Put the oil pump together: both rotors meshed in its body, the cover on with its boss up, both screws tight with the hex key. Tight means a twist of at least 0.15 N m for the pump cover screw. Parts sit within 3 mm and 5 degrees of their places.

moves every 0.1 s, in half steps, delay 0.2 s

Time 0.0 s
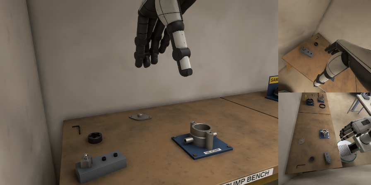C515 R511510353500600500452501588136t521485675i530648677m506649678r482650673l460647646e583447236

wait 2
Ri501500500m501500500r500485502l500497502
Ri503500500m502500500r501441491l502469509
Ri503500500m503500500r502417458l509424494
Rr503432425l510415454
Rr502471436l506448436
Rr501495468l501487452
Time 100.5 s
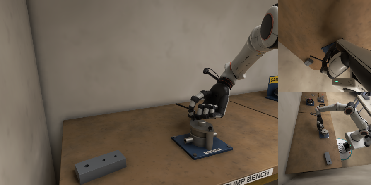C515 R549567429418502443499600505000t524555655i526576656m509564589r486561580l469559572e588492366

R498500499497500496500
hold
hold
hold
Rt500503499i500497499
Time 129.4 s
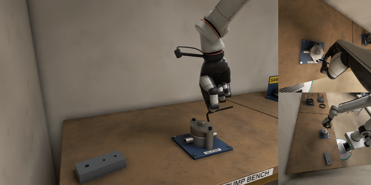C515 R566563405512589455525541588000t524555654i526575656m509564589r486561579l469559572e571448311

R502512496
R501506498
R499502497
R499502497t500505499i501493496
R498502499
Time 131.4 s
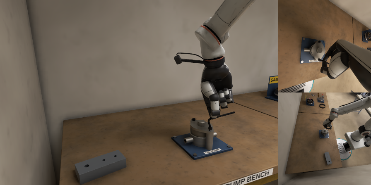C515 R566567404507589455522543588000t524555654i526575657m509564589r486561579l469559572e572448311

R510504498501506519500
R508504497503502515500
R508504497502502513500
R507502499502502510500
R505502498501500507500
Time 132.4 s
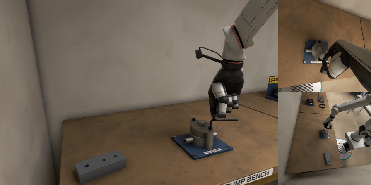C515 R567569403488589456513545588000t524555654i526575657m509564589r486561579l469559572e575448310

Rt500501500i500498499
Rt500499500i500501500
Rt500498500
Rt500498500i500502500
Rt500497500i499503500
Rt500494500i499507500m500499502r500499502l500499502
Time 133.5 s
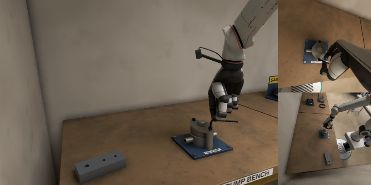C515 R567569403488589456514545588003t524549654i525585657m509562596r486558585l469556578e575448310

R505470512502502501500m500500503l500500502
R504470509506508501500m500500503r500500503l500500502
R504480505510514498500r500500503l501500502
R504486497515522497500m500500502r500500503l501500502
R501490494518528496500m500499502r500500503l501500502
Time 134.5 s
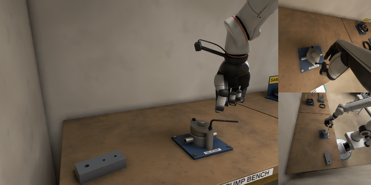C515 R569562406482596481543525587003t524549654i525585657m509562605r486557594l469555584e574446294

R500496496518530487500
R499494497516530486500
R499494497515530485500
R501496498513530484500
R501496498513530484500
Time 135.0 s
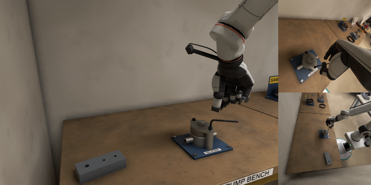C515 R569560406490600502568505573003t524549654i525585657m509562605r486557594l470555584e575445288

R500498500513530484500
R500498500512532481500
R500498500510532480500
R499498502507530481500
R500500500507528481500
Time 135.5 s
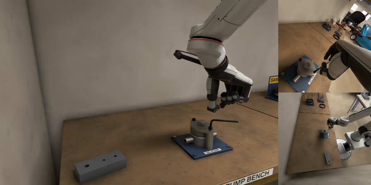C515 R570559407508598516586485549003t524549654i525585657m509562605r486557594l470555584e572446296

R500502500507526483500
R500502500503522486500
R502502501501514489500
R502502501500508496500
hold
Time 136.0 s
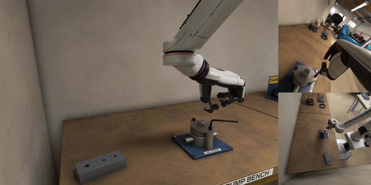C515 R571558407527595519591469527003t524549654i525585657m509562605r486557594l470555584e564448308

hold
hold
hold
R501498498501500498500t505502501i499504502m499500502
Rt534518502i497525512m498503524r500499507l500500502
Rt558541491i499574508m496538563r497513549l499500520
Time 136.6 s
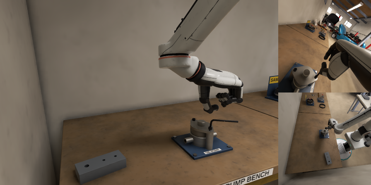C515 R571558407529594518591467524003t526549655i525586658m509562606r486557594l470555584e564448309

Rt558561472i505596489m496611562r491574576l489531557
Rt529569456i509577475m499648508r489636541l474591551
Rt497559457i513541473r492622497l474609514
Rt484536474i510516485r499563474l483576482
R500500500t491513489i504501499m500506494r501514489l497526485
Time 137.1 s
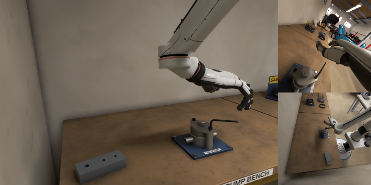C515 R571558407529594519591467524047t593633614i532696646m506707655r475682659l446640644e564448309

Rt497491507i492469526m499476517r501490507l499503498
Rt494469518i487422541m499400527r503439523l503474515
Rt479449519i489388530m502359481r507379495l516415510
Rt461439504i496410509m504388441r509384442l524395468
R501498498500500500500t461449492m504454441r508434431l518428443
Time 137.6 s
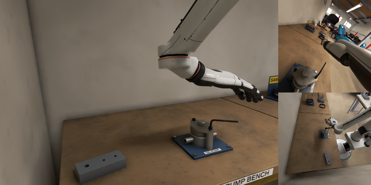C515 R571558407529594518591467524000t572616623i523623682m505608670r478622669l449627647e564448309

Rt474470492i501487497l511479453
Rt487487495i500495499m500498490l504498484
Rt492497496m500500493r500500492l501500493
R503508499t496498498i501496499m500500495r500501493
R503524499t498499498i500499500
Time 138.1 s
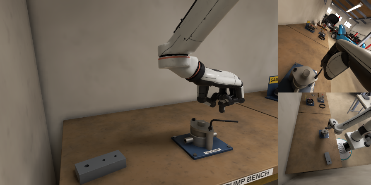C515 R571558407529594518591467524000t532564616i524569677m509562607r486556599l468555588e564448309

R503534499t499499498
R501534498
R501524494
R505510487
R507502474
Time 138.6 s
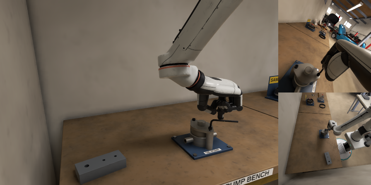C515 R572566407529594518591467524000t530562614i524567677m509562606r486557594l468555585e562450313

R505498464
R494498454
R479498446
R454500449
R430500466
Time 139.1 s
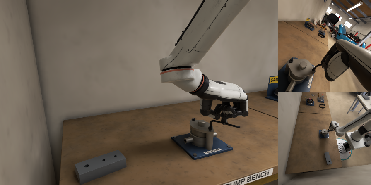C515 R570566397529594519591467524000t530562614i524567677m509562606r486557594l468555585e564448307

R419500496i500501500
R423502532
R447502563
R480500582
R517500583
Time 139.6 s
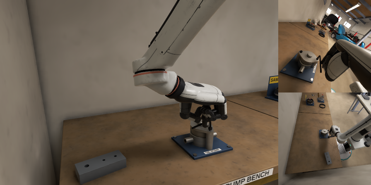C515 R552566398530594519591466524000t530562614i525565676m509562605r486557594l468555585e555451313

R553500566i499504501
R575498534
R584496499
R574496462i499505502
R553498433
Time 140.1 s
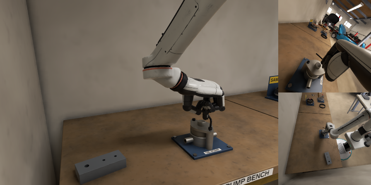C515 R565567412528594517592468524000t530562614i525565676m509562605r486557594l468555585e558452318

R517498419i499506502
R479498419
R446500440
R424502469
R419502508i500499500
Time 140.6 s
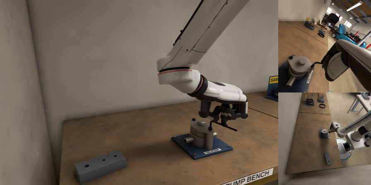C515 R566566393528594520591467524000t530562614i524572678m509562605r486557594l468555585e563448306

R428502544i500498499
R457502570i500497499
R492500584
R532498577i500498499
R564498556i500498499
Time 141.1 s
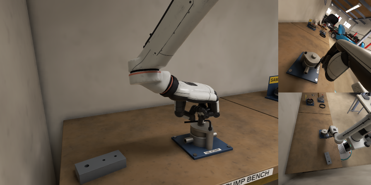C515 R551567405530594518591467524000t530562614i524569677m509562605r486557594l468555585e553453317

R578498523i500497499
R584498485i500500501
R570496457i500499500
R544498442i500502501
R520498449
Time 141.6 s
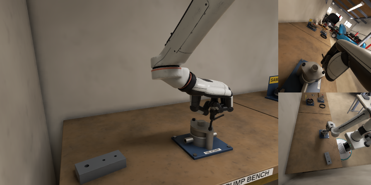C515 R570567409528594518592468525000t530562614i525566676m509562605r486557594l468555585e561450315

R507498474
hold
hold
hold
R498500483
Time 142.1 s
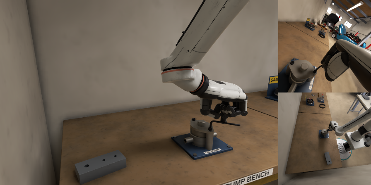C515 R573567402529594519591467524000t530562614i525567676m509562605r486557594l468555585e563449310

R491500466
R474500455
R456500455
R433500472i499502501
R417500500
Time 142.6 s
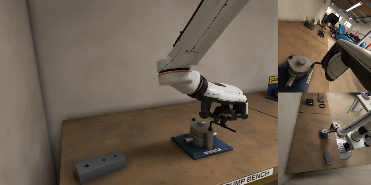C515 R567567393529594519591467524000t530562614i525567677m509562605r486557594l468555585e563448306

R424500537
R446500569i500499500
R487502586i500501500
R526500584i500499500
R562498559
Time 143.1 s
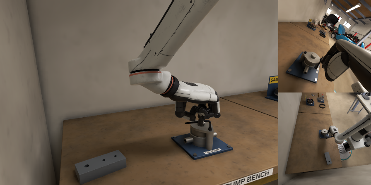C515 R551567404530594518591467524000t530562614i524567677m509562605r486557594l468555585e553453317

R585496528
R587498484
R571496449
R535498424
R501498412
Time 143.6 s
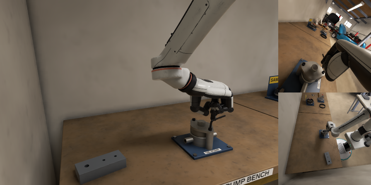C515 R570567408528594518592468525000t530562614i524568677m509562605r486557594l468555585e561450314

R460500425i500499500
R430500452
R417502495i500499500
R420502533
R447502567
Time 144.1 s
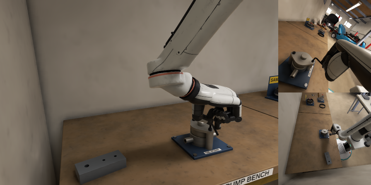C515 R559567393529594520591467524000t530562614i525567677m509562605r486557594l468555585e559449308

R481500585
R526500581i500499500
R561498565
R582498529i500501500
R587498489
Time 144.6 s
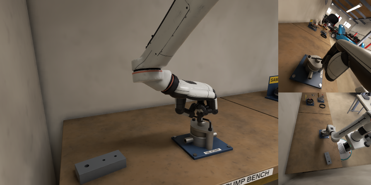C515 R557568412529594517591467524000t530562614i525566676m509562605r486557594l468555585e554454320

R571496449
R544496424
R509498421
R482500434i499504501
R468500454i499505502
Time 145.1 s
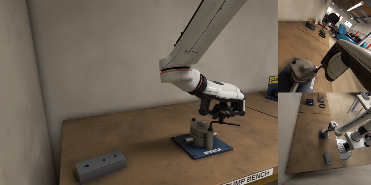C515 R571567399528594519591468525000t530562614i525565676m509562605r486557594l468555585e563448308

R466500471i499505502
R471500483
R478500491i500497499
R487500495i501491498
Ri502489497
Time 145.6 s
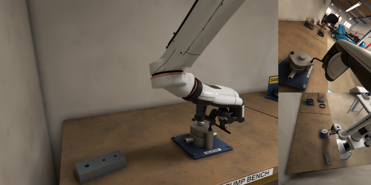C515 R564567392529594519591467524000t530562614i523579680m509562605r486557594l468555585e562448306

Ri502487496
Ri502487496
hold
hold
R509496505i501491497
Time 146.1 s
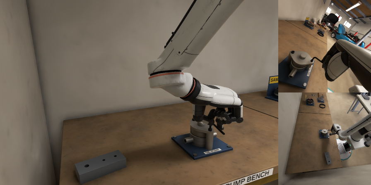C515 R564567391529594518591467524000t530562614i524572678m509562605r486557594l468555585e562448306

R519490507
R515470506i501492497
R505452503
R500456500
R500470500i500501500
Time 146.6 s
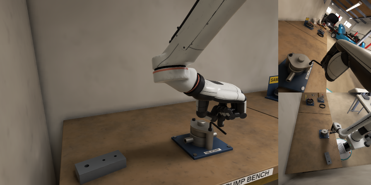C515 R566562392528594518591468524000t530562614i525563675m509562605r486557594l468555585e565447302

R502482501i499505502
R502492501i499506502
R502496501i500502501
Ri500503501
hold
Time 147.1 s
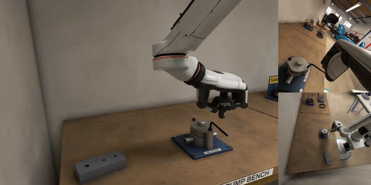C515 R566557392529594518591467524000t530562614i525566676m509562605r486557594l468555585e567446300

hold
hold
hold
R502500501
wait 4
Rt500501503i499504501
Rt499498525i497523505
Rt495474554i496546506l501500500
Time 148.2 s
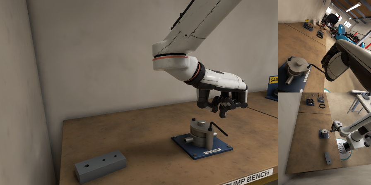C515 R566557393529594518591467524000t530562614i525568677m509562605r486557594l468555585e567446300

Rt493442556i498560501
Rt493429532i499552495l502500500
Rt497453508i501533493
Rt499478498
Rt500492498
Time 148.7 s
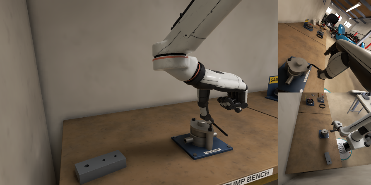C515 R566557393529594518591467524081t522498678i521640679m509562605r486557594l469555585e567446300

Ri500506498
hold
hold
hold
R502498501498494504500t500501500i500499500
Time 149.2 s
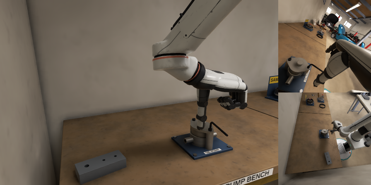C515 R566557393529594518591467524097t521484675i522645678m509562605r486557594l470555585e567446300

R502496501495486509500t500506502i500493501
R504492500494480515500t500511501i500490500
R505490503493474519500t500515501i500493499
R504490505491472518500t500511500
R503490506491470518500t499510500i499494499
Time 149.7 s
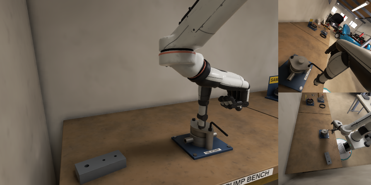C515 R566557393519597517590476536082t522494677i522633680m509562605r486557594l470555585e573446291

R503490506488470519500t499511500i499490500
R502490505488470519500t500511500i500489500
R501492507489470517500t500510500i500489500
R503492508487470516500t500510500i500489496
R502492510485470515500t500509496i500489488
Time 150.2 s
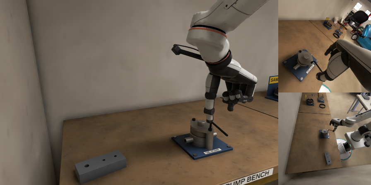C515 R565555394498600508578497562058t521512677i521620678m509562605r486557594l470555585e579446278

R501492512486468513500t501509492i502488480
R501492512486468513500t501509484i502490484
R499494511486470510500t501507485i502490491
R498496512484470510500t500503492i501490498
R498498512484468510500t501506493i501489499
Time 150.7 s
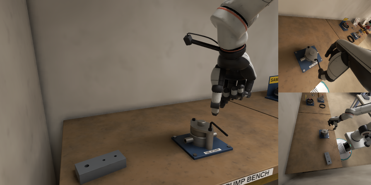C515 R565553396486599490555516582031t522528664i523600658m509562605r486557594l470555585e576446279

R496498512485468508500t502511495i501495500
R494498511486468506500i501496500
R494500512484468505500t501507499i500498500
R494500512485466503500t500503500
R494502511486466502500t500502500
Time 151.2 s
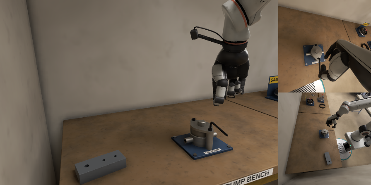C515 R563553398486594470527533591014t524540654i525589657m509562605r486557594l470555585e574446291

R493502510486466502500t500503500
R493502510486466502500t500499500
R493502510488466501500t500502499i500497499m500500499r500500499l500500498
R493502510489466499500t500502500i500499500m500500501r499500500l500500499
R491502509490468497500i500498499m500501500
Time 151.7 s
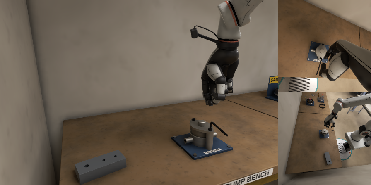C515 R562553401498589454496546589011t524543655i525588657m509562605r486557594l470555585e574447305

R493502505494480499500t501504499i501496499m500500497r500501497l501500498
Rt500501500i500501500m500500501r501500500l501500501
Rm500500502r500500501
Ri499502501
R501500498500498500500
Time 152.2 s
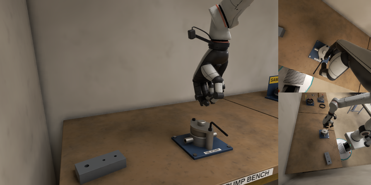C515 R561553402509586449480551584006t525547654i525586656m509561604r486557593l470555584e573448310

R497500501496484498500
R493502505495470497500
R491504509495466497500
R490504506495464497500
R491504504496464495500
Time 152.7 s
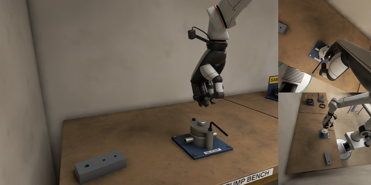C515 R560554403517584449469554578007t525546654i525588657m509562606r486557594l470555585e572449315

R491506504497464496500
R492506503498464499500
R492504503498464499500
R492504503501464498500
R493506501503464499500
